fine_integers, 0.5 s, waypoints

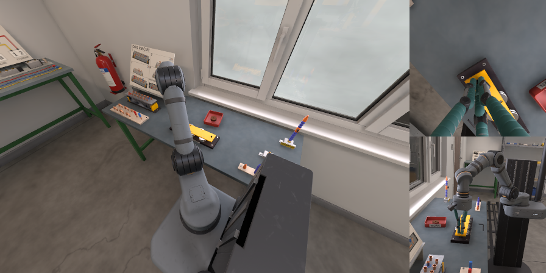R 479 -378 55, 1 -1 -100, 20 -98 1, 7. Base. Head -59 49. Camera -20 102 669, 34 -56 -75, -86 -51 0
47858,-37760,5501,31165,3156,117,725,0,0,0,-10311,8545

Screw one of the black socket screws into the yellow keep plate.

47860,-37767,5507,30992,-4588,148,47,-1,1,0,-10307,8545
